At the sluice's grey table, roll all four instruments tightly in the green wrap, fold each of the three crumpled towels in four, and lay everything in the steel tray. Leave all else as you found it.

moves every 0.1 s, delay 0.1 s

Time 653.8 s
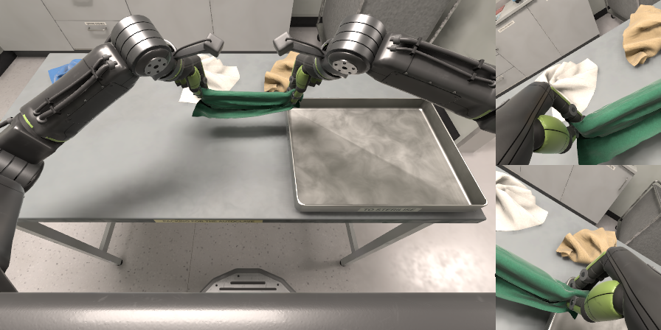C558 R530601360483599500500500600000t515537625i525548625m506550625r490543556l478542551e606561299 L475601361517599500500500400000t507445618i525452625m506433623r490457556l478458551e406580298 E500558

B501495500
B501495500
B500495500
B500495500
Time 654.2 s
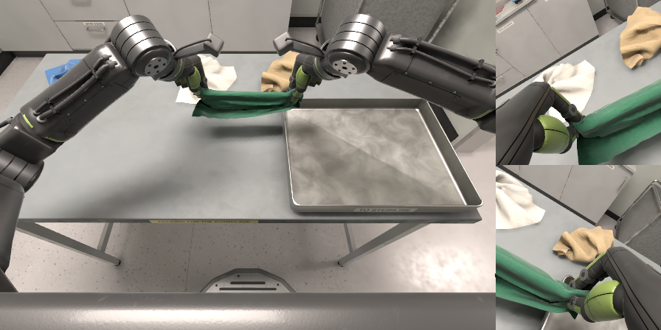C558 R530601360483599500500500600000t515537625i525548625m506550625r490543556l478542551e606561299 L475601361517599500501500400000t507445618i525452625m506433623r490457556l478458551e406580298 E500558

B500495500
B500496500
B500496500
B500496500
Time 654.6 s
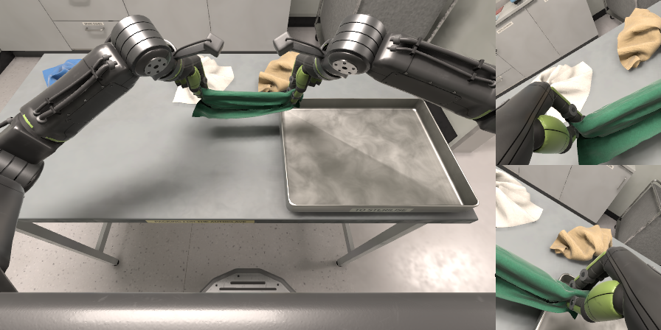C558 R529601360483599500500500600000t515537625i525548625m506550625r490543556l478542551e606561299 L475601361517599500500500400000t507445618i525452625m506433623r490457556l478458551e406580298 E500558

B500496500
B500497500
B500497500
B500497500
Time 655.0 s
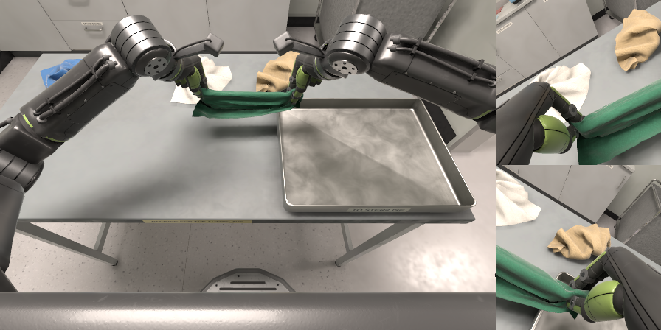C558 R529601360483599500500500600000t515537625i525548625m506550625r490543556l478542551e606561299 L475601361517599500501500400000t507445618i525452625m506433623r490457556l478458551e406580298 E500558

hold
B500499500
B500499500
hold
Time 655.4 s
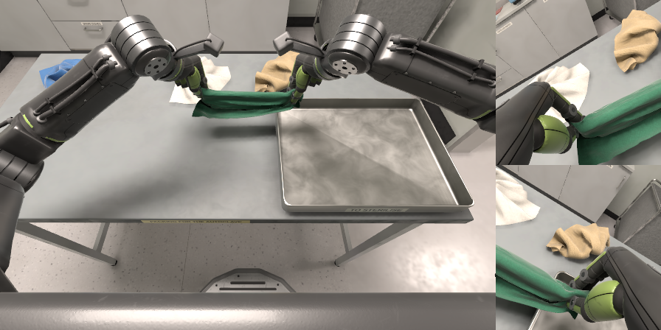C558 R530601360483599500500500600000t515537625i525548625m506550625r490543556l478542551e606561299 L475601361517599500500500400000t507445618i525452625m506433623r490457556l478458551e406580298 E500558

B500499500
hold
hold
hold
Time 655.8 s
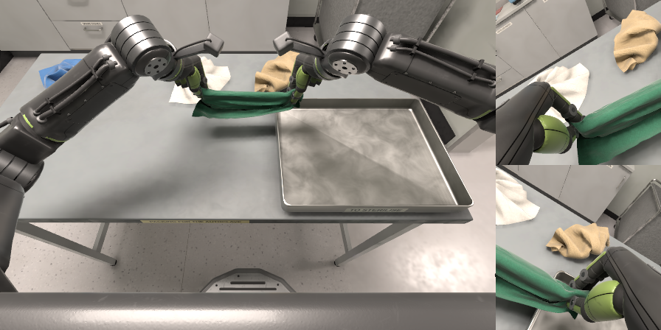C558 R530601360483599500500500600000t515537625i525548625m506550625r490543556l478542551e606561299 L475601361517599500500500400000t507445618i525452625m506433623r490457556l478458551e406580298 E500558

B500499500
B500498500
B500498501
B500497500
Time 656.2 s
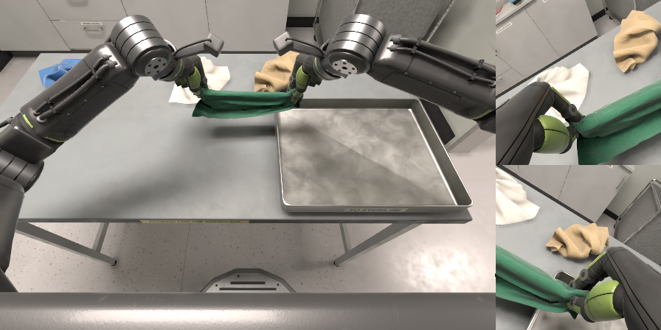C558 R530600360483599500500500600000t515537625i525548625m506550625r490543556l478542551e606561299 L475601361517599500500500400000t507445618i525452625m506433623r490457556l478458551e406580298 E500558

B500497500
B500497500
B500497500
B500496500
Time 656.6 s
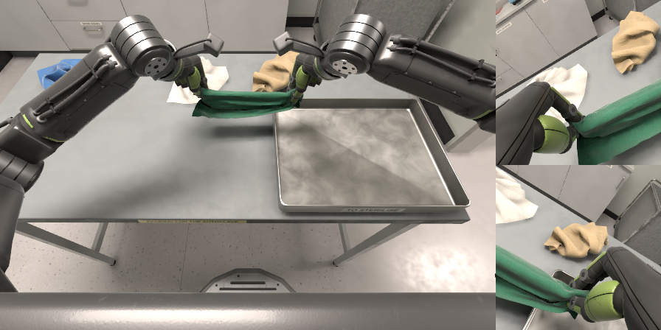C558 R530601360483599500500500600000t515537625i525548625m506550625r490543556l478542551e606561299 L475601361517599500500500400000t507445618i525452625m506433623r490457556l478458551e406580298 E500558

B501496500
B501496500
B500495500
B500495500
